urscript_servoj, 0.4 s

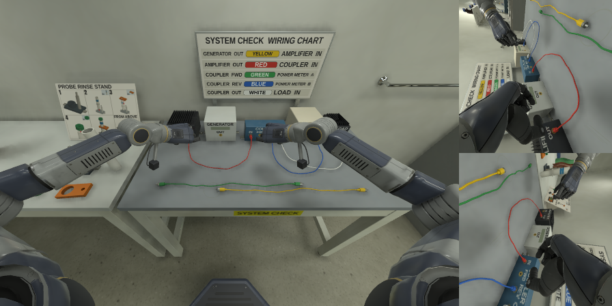R joints 52 80 -83 89 83 -41 -62, 627 -168 144, 70 -10 -71, 14 99 -1, 11, tips 17 29 106, 18 66 107, 6 44 73, -10 41 65, -22 39 59. L joints 54 87 -90 90 89 -34 -62, 624 181 144, 70 11 -71, -16 99 0, 13, tips 17 -27 106, 17 -66 108, 6 -44 74, -10 -40 66, -21 -39 59. Torso joints 519. Base. Head 0 44. Camera 116 0 564, 72 0 -70, 0 -100 0
servoj([0.9024, 1.4005, -1.4516, 1.5612, 1.4435, -0.7214, -1.0867]) # right
rq_move(227) # right
set_thumb([0.017, 0.029, 0.106]) # right
set_index([0.018, 0.066, 0.107]) # right
set_middle([0.006, 0.044, 0.073]) # right
set_ring([-0.010, 0.041, 0.065]) # right
set_little([-0.022, 0.039, 0.059]) # right
servoj([0.9451, 1.5231, -1.5795, 1.5767, 1.5583, -0.5935, -1.0755]) # left
rq_move(221) # left
set_thumb([0.017, -0.027, 0.106]) # left
set_index([0.017, -0.066, 0.108]) # left
set_middle([0.006, -0.044, 0.074]) # left
set_ring([-0.010, -0.040, 0.066]) # left
set_little([-0.021, -0.039, 0.059]) # left
set_torso([0.519])
set_base([0.000, 0.000, 0.0000])
set_head([0.0013, 0.7674])

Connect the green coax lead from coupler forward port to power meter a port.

servoj([0.9510, 1.3698, -1.5121, 1.7924, 0.8716, -0.8265, -0.3944]) # right
rq_move(224) # right
set_thumb([0.017, 0.028, 0.107]) # right
set_index([0.018, 0.066, 0.108]) # right
set_middle([0.006, 0.044, 0.074]) # right
set_ring([-0.010, 0.041, 0.066]) # right
set_little([-0.021, 0.039, 0.060]) # right
servoj([0.9845, 1.5188, -1.6350, 1.8084, 0.8931, -0.7034, -0.2632]) # left
rq_move(222) # left
set_thumb([0.017, -0.028, 0.106]) # left
set_index([0.017, -0.066, 0.107]) # left
set_base([0.000, 0.000, -0.0001])
